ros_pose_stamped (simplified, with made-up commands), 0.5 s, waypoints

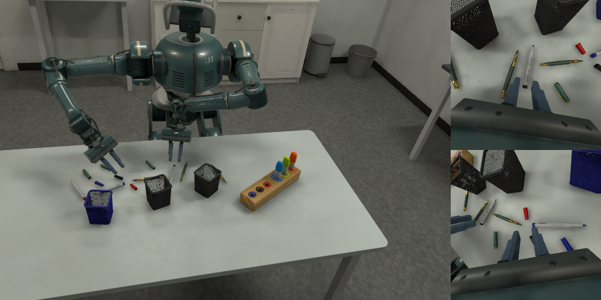R 419 -327 67, 30 54 -78, 57 -76 -31, 25. L 371 -107 51, 48 -13 -87, -26 -96 0, 25. Base. Camera 1535 -268 1045, -75 23 -62, 23 97 9
right_pose: {position: {x: 0.4189, y: -0.3272, z: 0.0672}, orientation: {x: -0.911, y: -0.252, z: -0.229, w: 0.235}}
right_gripper: {position: 0.0251}
left_pose: {position: {x: 0.3714, y: -0.1075, z: 0.0506}, orientation: {x: 0.958, y: -0.128, z: 0.255, w: 0.032}}
left_gripper: {position: 0.0246}
base: {forward: 0.0000, left: 0.0000, turn_left: 0.000}

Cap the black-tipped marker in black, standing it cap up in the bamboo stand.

right_pose: {position: {x: 0.3882, y: -0.3528, z: 0.0472}, orientation: {x: -0.847, y: -0.409, z: -0.305, w: 0.148}}
left_pose: {position: {x: 0.3714, y: -0.1075, z: 0.0486}, orientation: {x: 0.959, y: -0.123, z: 0.253, w: 0.032}}
base: {forward: -0.0001, left: 0.0003, turn_left: 0.000}
